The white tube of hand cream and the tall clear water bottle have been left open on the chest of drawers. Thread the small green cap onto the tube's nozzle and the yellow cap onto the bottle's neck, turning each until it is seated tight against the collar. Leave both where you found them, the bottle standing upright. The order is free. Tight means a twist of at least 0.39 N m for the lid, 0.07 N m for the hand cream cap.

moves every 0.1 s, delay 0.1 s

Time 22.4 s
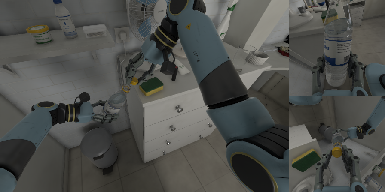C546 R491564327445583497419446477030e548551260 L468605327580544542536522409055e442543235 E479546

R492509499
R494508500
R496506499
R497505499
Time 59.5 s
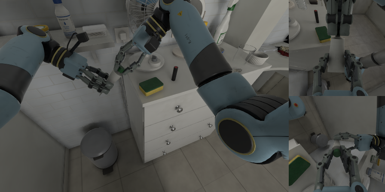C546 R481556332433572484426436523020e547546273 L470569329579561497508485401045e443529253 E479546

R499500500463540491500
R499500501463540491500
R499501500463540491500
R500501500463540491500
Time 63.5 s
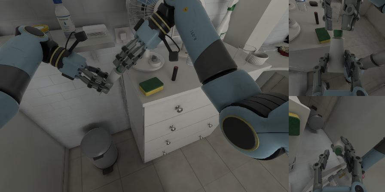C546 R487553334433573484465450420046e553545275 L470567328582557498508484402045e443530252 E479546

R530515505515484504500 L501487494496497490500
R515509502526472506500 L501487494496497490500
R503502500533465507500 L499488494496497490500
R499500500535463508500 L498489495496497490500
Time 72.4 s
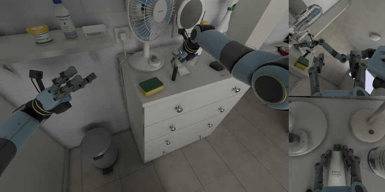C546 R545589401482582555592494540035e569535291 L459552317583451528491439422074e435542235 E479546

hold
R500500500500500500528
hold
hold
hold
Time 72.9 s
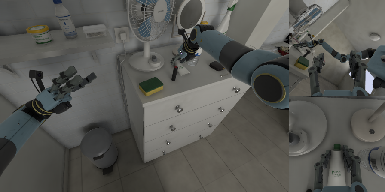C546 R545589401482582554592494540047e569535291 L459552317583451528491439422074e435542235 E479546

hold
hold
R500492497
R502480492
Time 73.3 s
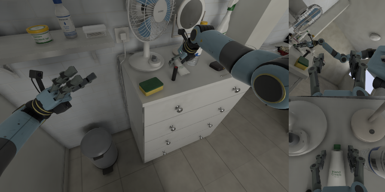C546 R545588401482582555592494540064e570536291 L459552317583451528491439422074e435542235 E479546

R503467487
R503457482
R501451480
R499450479
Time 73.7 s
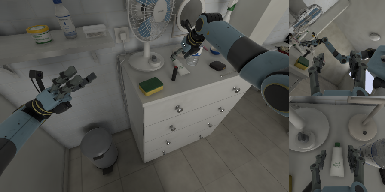C546 R546573395482582555592493539064e577538286 L459552317583451528491439422074e435542235 E479546

R498454480
R498462483
R499475489
R500489496
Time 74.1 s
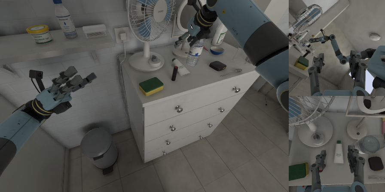C546 R545555387483581555592493539064e582537285 L459552317583451528491439422074e435542235 E479546

R500497499
hold
hold
hold
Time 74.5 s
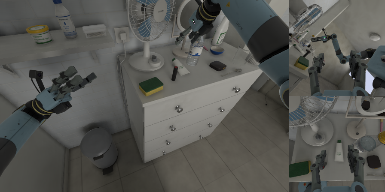C546 R545554386482582555592493539064e582537285 L459552317583451528491439422074e435542235 E479546

hold
hold
hold
hold
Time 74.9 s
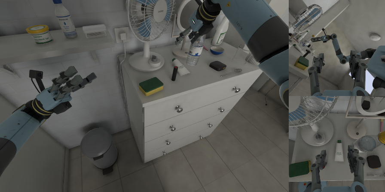C546 R545554386482582555592493540064e582537285 L459552317583451528491439422074e435542235 E479546

hold
hold
hold
hold
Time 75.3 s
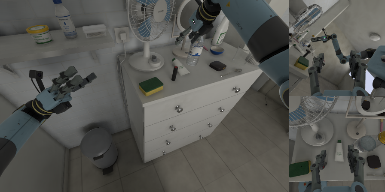C546 R545554386482582555592493540064e582537285 L459552317583451528491439422074e435542235 E479546

done
